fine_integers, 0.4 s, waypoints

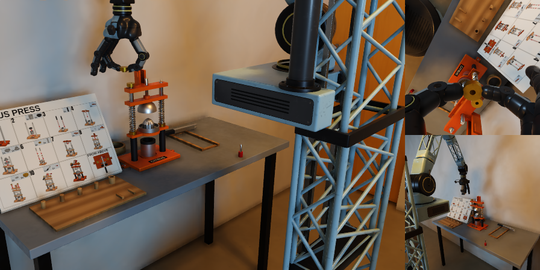R 603 198 372, 0 1 -100, 86 51 1, 25, tips 0 -25 157, 30 94 176, 0 23 160, -30 95 177. Base. Camera -520 963 629, 66 -67 -34, -71 -71 1
60308,19815,37175,-15584,-27259,-201,2462,0,-2521,15739,3034,9433,17614,0,2271,15951,-3034,9483,17663,0,0,0

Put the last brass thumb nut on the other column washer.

64163,5536,36789,-17080,-26407,-134,974,0,-2178,15617,3034,9415,17621,0,1755,15739,-3034,9473,17670,-1,0,1
